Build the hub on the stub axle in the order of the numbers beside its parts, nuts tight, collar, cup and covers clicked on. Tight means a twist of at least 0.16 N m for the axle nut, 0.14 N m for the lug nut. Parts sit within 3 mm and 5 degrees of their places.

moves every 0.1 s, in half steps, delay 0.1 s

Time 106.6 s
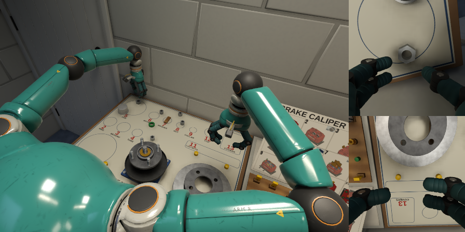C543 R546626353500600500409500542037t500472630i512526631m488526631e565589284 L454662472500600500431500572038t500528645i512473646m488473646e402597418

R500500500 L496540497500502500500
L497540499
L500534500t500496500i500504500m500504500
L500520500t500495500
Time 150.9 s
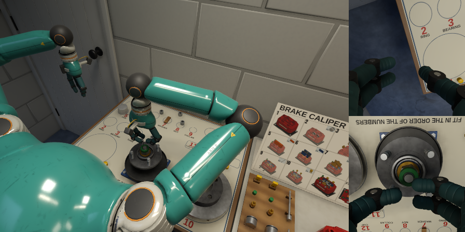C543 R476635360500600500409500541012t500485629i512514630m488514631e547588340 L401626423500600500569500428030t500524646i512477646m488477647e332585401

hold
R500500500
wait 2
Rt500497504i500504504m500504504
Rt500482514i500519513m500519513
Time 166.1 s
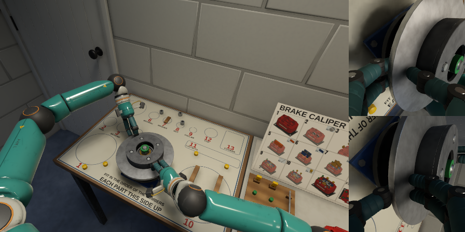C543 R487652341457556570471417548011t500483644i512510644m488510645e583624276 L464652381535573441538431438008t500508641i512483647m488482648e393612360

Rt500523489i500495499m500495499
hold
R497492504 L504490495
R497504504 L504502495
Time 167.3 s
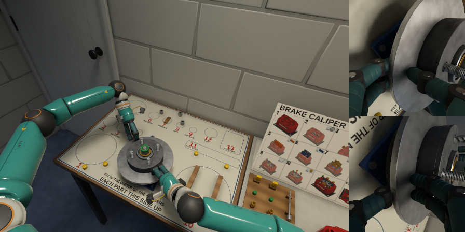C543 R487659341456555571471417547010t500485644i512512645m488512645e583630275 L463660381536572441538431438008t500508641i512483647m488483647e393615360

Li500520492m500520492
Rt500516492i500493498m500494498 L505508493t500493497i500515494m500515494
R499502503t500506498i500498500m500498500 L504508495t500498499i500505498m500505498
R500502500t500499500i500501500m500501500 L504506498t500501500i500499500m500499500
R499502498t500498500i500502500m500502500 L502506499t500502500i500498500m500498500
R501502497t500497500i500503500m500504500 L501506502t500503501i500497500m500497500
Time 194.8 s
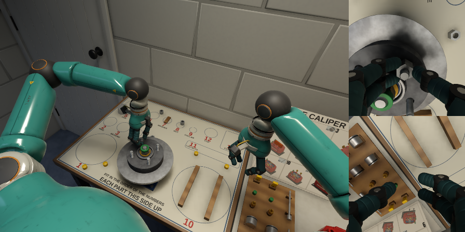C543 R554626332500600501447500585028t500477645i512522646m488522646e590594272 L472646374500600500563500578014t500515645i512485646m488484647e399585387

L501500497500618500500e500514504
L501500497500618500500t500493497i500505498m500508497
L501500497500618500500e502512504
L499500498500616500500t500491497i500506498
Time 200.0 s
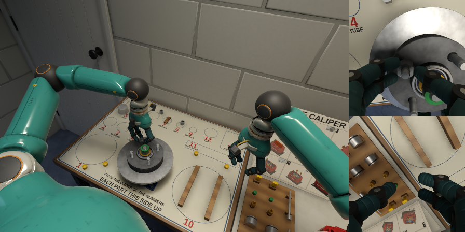C543 R554626332500600501447500585028t500477645i512522646m488522646e590594272 L472646373500600500584500445020t500518645i512483646m488480647e399590388

L501500502500382500500t500496500i500503501m500504500e497480495
L499500503500382500500m500505500
L499498503500382500500t500496500i500504500m500505500
L499502503500382500500t500499500i500501500m500501500
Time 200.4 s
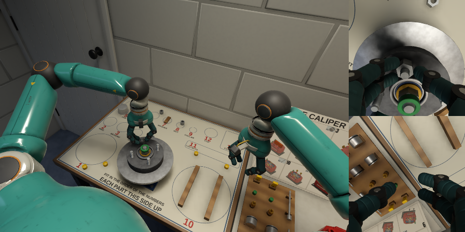C543 R554626332500600501447500585028t500477645i512522646m488522646e590594272 L472646374500600500596500529017t500516645i512483647m488482647e399586387

L499504503500390500500t500496498i500503498m500503498
L500502500500432500500t500492497i500506498m500506498
L500500500500478500500t500493497i500506498
Lm500505498
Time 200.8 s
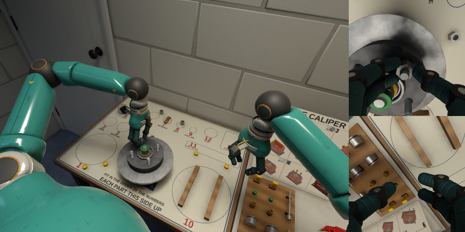C543 R554626332500600501447500585028t500477645i512522646m488522646e590594272 L472646374500600500551500586015t500515645i512484646m488483646e398585387

hold
L502500499500508500500t500493497i500506498m500505498
L502500499500550500500e504500500
L502500499500594500500
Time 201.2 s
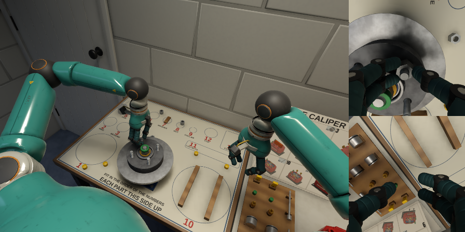C543 R554626332500600501447500585028t500477645i512522646m488522646e590594272 L472646374500600500552500585014t500515645i512484646m488484646e398585387

L503500496500614500500
L501500497500616500500t500492497i500507497m500506498e500514504
L501500497500618500500i500508497
L500500496500618500500t500491497
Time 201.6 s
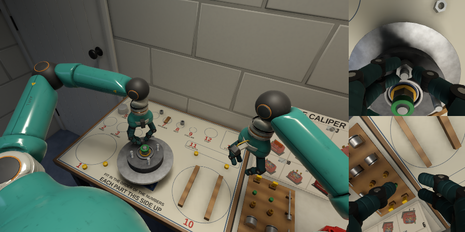C543 R554626332500600501447500585028t500477645i512522646m488522646e590594272 L472646374500600500597500524014t500515645i512484646m488484646e399587388

L498500496500616500500m500507498e499510503
L498500496500608500500t500493497i500506498m500505498
L497498499500566500500t500498499i500502500m500501500
L497498499500524500500t500501500i500499500m500499500
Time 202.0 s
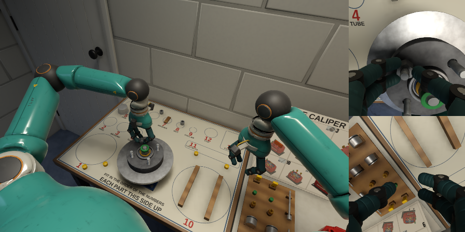C543 R554626332500600501447499585028t500477645i512522646m488522646e590594272 L472646373500600500581500441013t500515645i512485646m488484646e399590389

Lt500502500i500498500m500497500
L500498500500494500500t500502500i500497500m500496500
L501498502500452500500
L501498502500406500500m500499500e500482496
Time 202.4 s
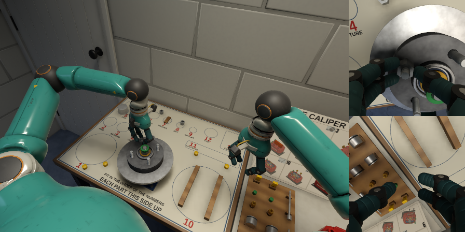C543 R554626332500600501447500585028t500477645i512522646m488522646e590594272 L472646373500600500575500434018t500517645i512482646m488482646e399590389

L501498502500386500500
L502500504500384500500t500501500i500504500m500503500
L499502503500382500500i500505500m500504500
L499500503500382500500e497484495
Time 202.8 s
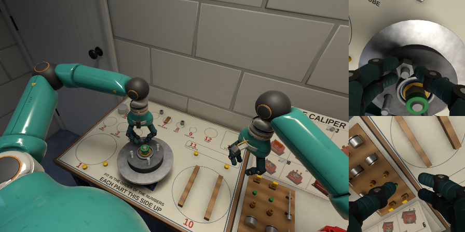C543 R554626332500600501447500585028t500477645i512522646m488522646e590594272 L472645374499600500600501507020t500518645i512482646m488481646e399587388

L499502503500382500500t500498500i500500499m500501500
L501502502502398499500t500494498i500502498m500502499
L500502500502480499500t500491497i500505498m500505498
L502500499500570500500t500491496i500506498m500507497e501504502
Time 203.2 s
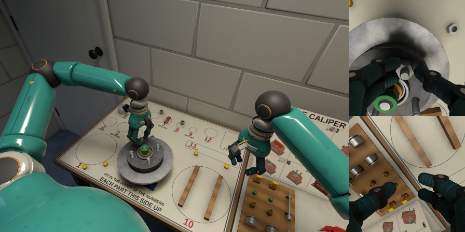C543 R554626332500600501447500585028t500477645i512522646m488522646e590594272 L472646374500600500560500580017t500517645i512484646m488483647e399585387

L502500499498610501500t500491497i500507498
L501500497500618500500m500507498
L500500496500618500500
L500500496500618500500e502514504
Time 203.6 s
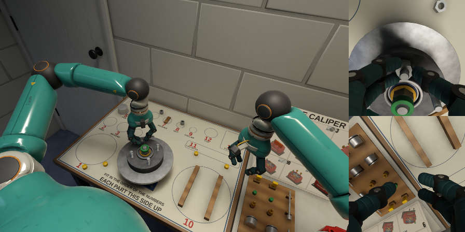C543 R554626332500600501447500585028t500477645i512522646m488522646e590594272 L472646374500600500594500534014t500515644i512486646m488483646e399587388

L498500496500616500500
L498498496500608500500t500494498i500505499m500505499e501508502
L499498498498566501500t500498499i500501499m500502499
L497498499500524500500t500501500i500499500m500499500
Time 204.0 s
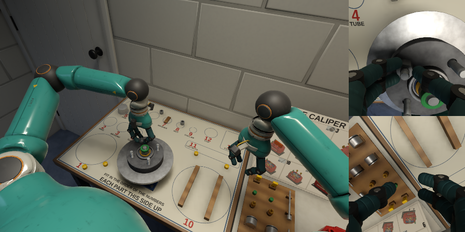C543 R554626332500600501447500585028t500477645i512522646m488522646e590594272 L472646373500600500586500449014t500515645i512486646m488484646e399590389

Lt500502500i500498500m500498500
L500498500500494500500t500502500i500498500m500497500
L501498502500452500500i500498500m500498500
L501500502500406500500m500499500
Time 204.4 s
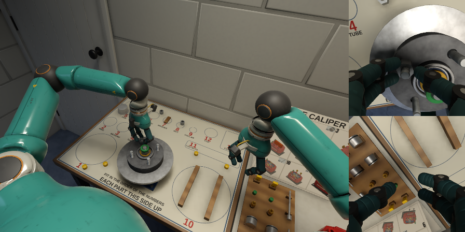C543 R554626332500600501447500585028t500477645i512522646m488522646e590594272 L472646373500600500575500433018t500518645i512484646m488482646e399590389

L501500502500386500500t500501500i500498500e498486496
L501500502500384500500t500497501i500503501m500504501
L499500503500382500500i500499501
L499500503500382500500t500496500m500505500e497482495
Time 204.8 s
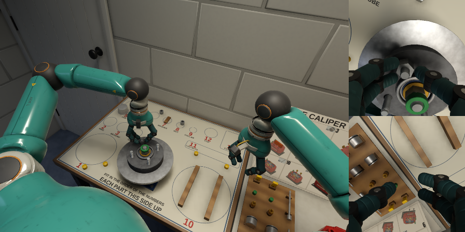C543 R554626332500600501447500585028t500477645i512522646m488522646e590594272 L472645374500600500600500507020t500518645i512482646m488481647e399588388

L499502503500382500500t500498499i500501499m500502499
L499502503500398500500t500495497i500505498m500505497
L499502503500480500500t500492496i500508497m500508496
L500500500500570500500t500493497i500507498m500506498e501506502
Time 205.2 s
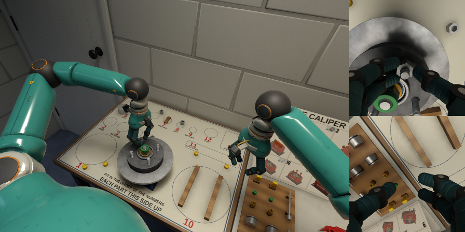C543 R554626332500600501447499585028t500477645i512522646m488522646e590594272 L472646374500600500560500580015t500516645i512483646m488484647e398585387

L502500499500610500500t500496499i500505499m500504499
L501500497500618500500t500495498i500506498
L501500497500618500500t500494498m500505498e500514504
L501500497500618500500t500493497
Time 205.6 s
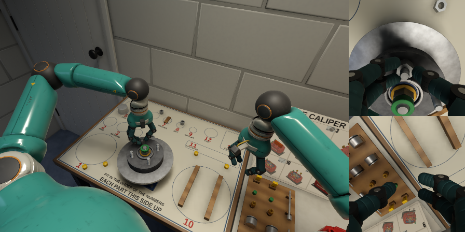C543 R554626332500600501447500585028t500477645i512522646m488522646e590594272 L472646374500600500594500534014t500515645i512484646m488485646e399587388

L499500498500618500500t500492497i500507498m500506498e504512503
L499500498500608500500t500494498i500505499m500504499
L499498498500566500500t500498500i500502500m500501500
Lt500501500i500499500m500499500
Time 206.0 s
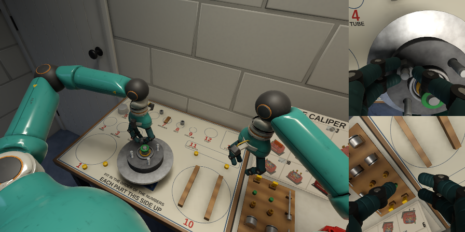C543 R554626332500600501447500585028t500477645i512522646m488522646e590594272 L472646373500600500581500441014t500515645i512484646m488485646e399590389

L500498500500504500500t500502500i500498500m500498500
L500498500500494500500t500503500i500497500m500497500
L501498502500452500500
L501498502500406500500e500482496
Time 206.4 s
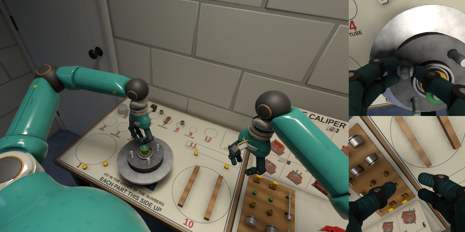C543 R554626332500600501447500585028t500477645i512522646m488522646e590594272 L472646373500600500576500434018t500517645i512482647m488483646e399591389

L501500502500386500500t500502500m500499500
L499500503500382500500t500497500i500504500m500504500
L499502503500382500500t500496500i500505500
L499500503500384500500i500505500m500505500e497484495
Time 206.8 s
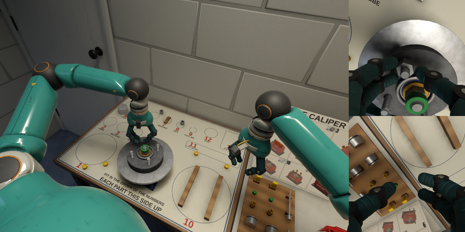C543 R554626332500600501447500585028t500477645i512522646m488522646e590594272 L472646374500600500600500508021t500519645i512481647m488482646e399588388

L499502503500382500500t500500499i500501500m500501500
L499502503500390500500t500496498i500503498m500503498
L499502503500432500500t500492496i500505497m500506497
L500502500500476500500t500491497i500506498m500509497
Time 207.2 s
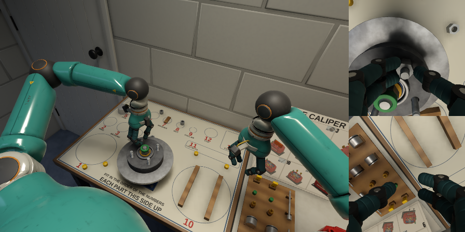C543 R554626332500600501447500585028t500477645i512522646m488522646e590594272 L472646374500600500566500575016t500517645i512484647m488484647e398585387

Lm500510497
L500500500
L500500500500510500500m500509497
L502500499500550500500t500494498i500503499m500508497e503502501
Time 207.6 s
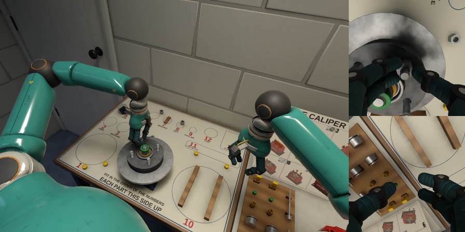C543 R554626332500600501447500585028t500477645i512522646m488522646e590594272 L472646374500600500549500587013t500515644i512486646m488484647e398585387

L502500499500594500500t500496499i500502500m500507498
L502502499500614500500
L501502497500618500500t500495498i500502499e502512504
L501500497500618500500t500494498i500503498m500508497
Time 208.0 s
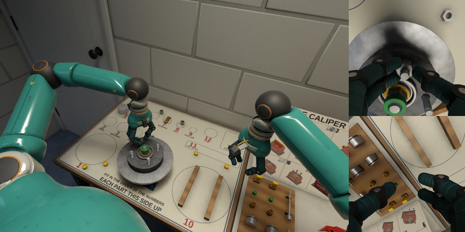C543 R554626332500600501447500585028t500477645i512522646m488522646e590594272 L472646374500600500590500545014t500515644i512486646m488484647e399587388

L501500497500616500500t500492497i500504498m500509497
L500500496500618500500e502514504
L498500496500608500500t500494498i500503499m500507498
L499500498500566500500t500498499i500501499m500502499
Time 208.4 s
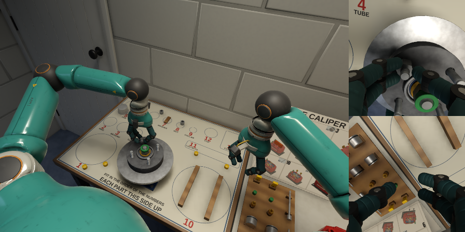C543 R554626332500600501447500585028t500477645i512522646m488522646e590594272 L472646374500600500591500458013t500515644i512486646m488484647e399589388

L499498498t500501500i500499500m500499500
L499498498500504500500t500503500i500498500m500498500
L500498500500494500500t500503500i500497500m500497500
L501500502500452500500
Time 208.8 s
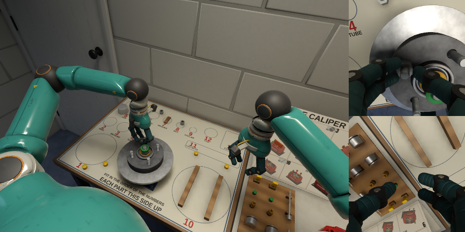C543 R554626332500600501447499585028t500477645i512522646m488522646e590594272 L472646373500600500574500433016t500517645i512485646m488482647e399591389

L501500502500406500500e500482496
L499498503500386500500t500501501i500498501
L500498504500384500500t500498501i500502501m500505500
L499502503500382500500t500497501i500503501
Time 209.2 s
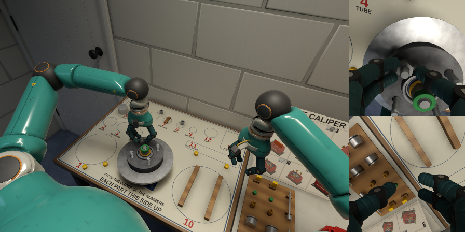C543 R554626332500600501448499585028t500477645i512522646m488522646e590594272 L472645374500600500597500474020t500519645i512483646m488480647e399588388

L501500502500382500500t500495500i500504500m500506500e497482495
L499502503500382500500t500498499i500501499m500502499
L499502503500398500500t500495498i500503499m500505498
L500502500500482500500t500492496i500506497m500509496
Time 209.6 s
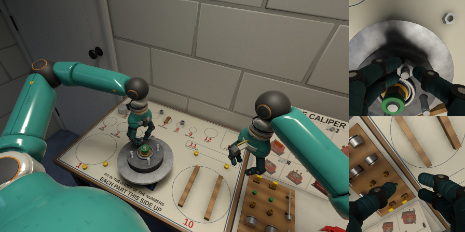C543 R554626332500600501447500585028t500477645i512522646m488522646e590594272 L472646374500600500573500568015t500516646i512485646m488483647e398585387

L502502499500570500500t500494498i500504499m500506498e504508503
L502502499500610500500t500495498
L502502499500618500500i500504499
L501502497500618500500i500505498m500505498e502512504
